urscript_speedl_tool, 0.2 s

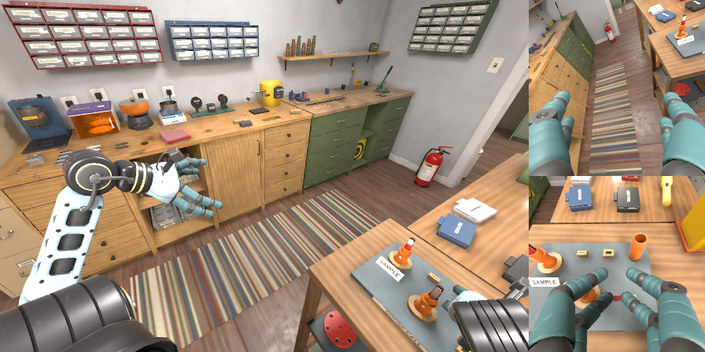R 415 459 182, 60 72 35, 51 0 -86, 21, tips 19 -18 131, 19 19 131, -19 13 133, -19 -13 133. L -145 313 409, 64 55 54, 41 35 -84, 112, tips 19 66 131, 19 -66 131, -19 -66 131, -19 66 131. Base. Camera 1446, 0 57 82, 100 0 0

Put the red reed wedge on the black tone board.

speedl(in_tool([-0.002, -0.167, -0.001, 0.01, 0.24, 0.01]), a=5) # right
rq_move(208) # right
set_thumb([0.000, 0.000, 0.000]) # right
set_index([0.000, 0.000, 0.000]) # right
set_middle([0.000, 0.000, 0.000]) # right
set_ring([0.000, 0.000, 0.000]) # right
speedl(in_tool([0.000, 0.000, 0.000, 0.00, 0.00, 0.00]), a=5) # left
rq_move(0) # left
set_thumb([0.000, 0.000, 0.000]) # left
set_index([0.000, 0.000, 0.000]) # left
set_middle([0.000, 0.000, 0.000]) # left
set_ring([0.000, 0.000, 0.000]) # left
set_base([0.000, 0.000, 0.00])
